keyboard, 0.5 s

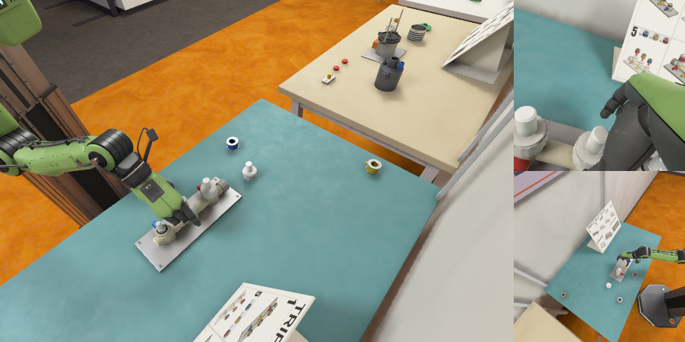R -193 573 349, 22 96 18, 64 0 -77, 52, tips 16 0 124, 15 92 125, 6 44 75, -10 41 66. Base. Camera 641, -3 77 63, 100 4 0

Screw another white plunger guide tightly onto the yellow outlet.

> a7 w9 i1 l1 x2 thumb -1 1 0
